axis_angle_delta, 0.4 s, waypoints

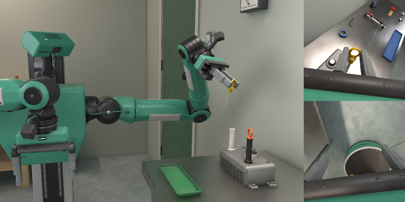R 574 60 83, 0 0 -100, 0 -100 0, 110. L 473 599 288, 79 34 -51, 46 -88 13, 23. Camera 1280 157 392, -96 23 -18, 23 97 0

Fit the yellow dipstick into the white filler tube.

right position: 0.0 0.0 0.0; rotation: 0.53 -0.85 -0.07 0.1
left position: -7.9 0.9 -0.3; rotation: 0.43 -0.90 0.01 17.0; gripper: 0.0
